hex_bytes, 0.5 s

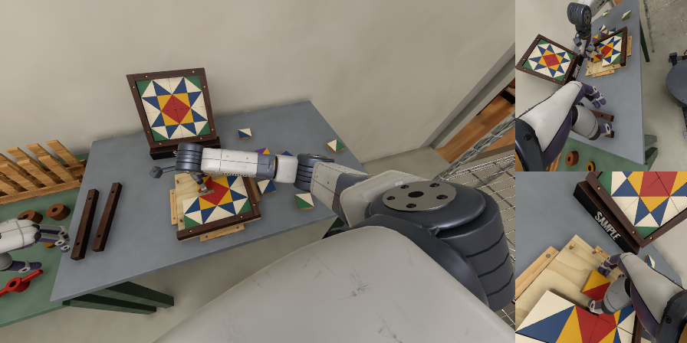R -194 598 414, 11 99 -11, -29 13 95, 62, tips 15 9 124, 24 86 125, 7 85 126, -10 40 64, -22 39 56. L -466 471 126, 0 100 0, -65 -1 -76, 38, tips 15 -20 125, 24 -74 125, 6 -73 125, -10 -40 66, -21 -39 59. Base. Head -35 52. Camera 1432, 0 79 61, 100 0 0

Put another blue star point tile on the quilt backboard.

80073E7C99ED88F7E75BC8008008007FE7ED8008008008008007FE80C7FE7FE81D8008008008008008009A5800800800800800800800800800800800800800800800800800800800800
